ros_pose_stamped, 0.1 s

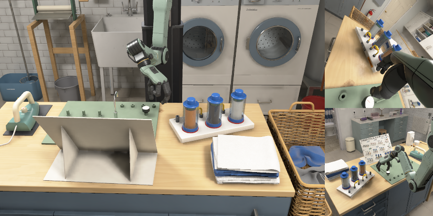R 550 -58 966, 13 -5 -99, 65 76 5, 58, tips 19 18 149, 31 95 150, 8 94 150, -13 48 80. Camera 1926 -94 1725, -86 3 -51, 5 100 -2
pose: {position: {x: 0.5505, y: -0.0581, z: 0.9659}, orientation: {x: 0.346, y: 0.935, z: 0.000, w: 0.071}}
gripper: {position: 0.0578}
thumb: {thumb_x: 0.0194, thumb_y: 0.0176, thumb_z: 0.1490}
index: {index_x: 0.0309, index_y: 0.0945, index_z: 0.1501}
middle: {middle_x: 0.0084, middle_y: 0.0944, middle_z: 0.1499}
ring: {ring_x: -0.0134, ring_y: 0.0481, ring_z: 0.0799}

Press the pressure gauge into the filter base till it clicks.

pose: {position: {x: 0.5408, y: -0.1063, z: 0.9568}, orientation: {x: 0.279, y: 0.958, z: -0.013, w: 0.068}}
thumb: {thumb_x: 0.0195, thumb_y: 0.0173, thumb_z: 0.1490}
index: {index_x: 0.0309, index_y: 0.0943, index_z: 0.1501}
ring: {ring_x: -0.0134, ring_y: 0.0481, ring_z: 0.0800}
